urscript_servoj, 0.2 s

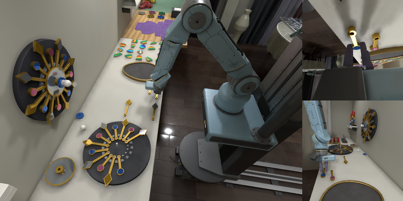R joints -11 42 -11 129 -61 22 -38, 449 -57 826, 0 -38 -92, 100 0 0, 17. Torso joints 525. Base. Camera 435 662 1514, 5 -68 -73, -99 -14 6
servoj([-0.1912, 0.7279, -0.1835, 2.2511, -1.0661, 0.3786, -0.6655])
rq_move(196)
set_torso([0.525])
set_base([0.000, 0.000, 0.0000])

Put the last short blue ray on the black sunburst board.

servoj([-0.1907, 0.7508, -0.1848, 2.2450, -1.0973, 0.3641, -0.6218])
